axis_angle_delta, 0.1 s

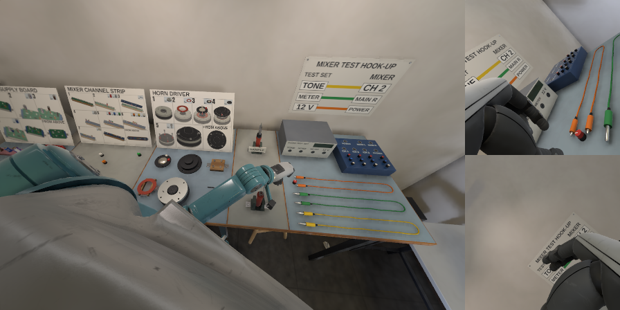R 439 -301 448, 0 100 10, 100 0 2, 96, tips 15 -12 123, 21 106 124, 4 106 125. L 478 60 112, 38 -15 -91, -85 34 -40, 17, tips 15 -25 124, 15 -69 125, 6 -44 74. Base. Head 35 50. Camera 97 43 641, 53 37 -77, 57 -82 0

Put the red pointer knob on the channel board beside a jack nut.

right position: 0.0 0.1 0.0
left position: 0.0 0.1 0.0; rotation: -0.91 -0.36 -0.21 0.1; gripper: 1.7; thumb: 0.0 0.1 0.0; index: 0.0 0.0 0.0; middle: 0.0 0.0 0.0
base: 0.8 -1.4 -0.4
head: 0.1 0.0
